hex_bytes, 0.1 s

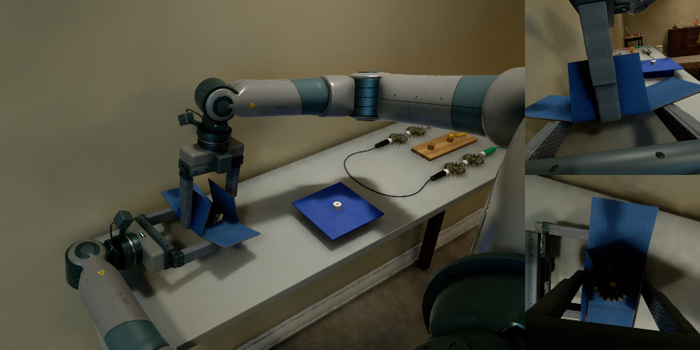R -139 579 685, -16 98 -14, 74 21 64, 100. L -143 598 680, 74 21 64, 66 -1 -75, 128. Base. Camera 640, -2 57 82, 100 3 0

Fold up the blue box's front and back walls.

8028088447AE7F77FF46A800800800800800800000800800800
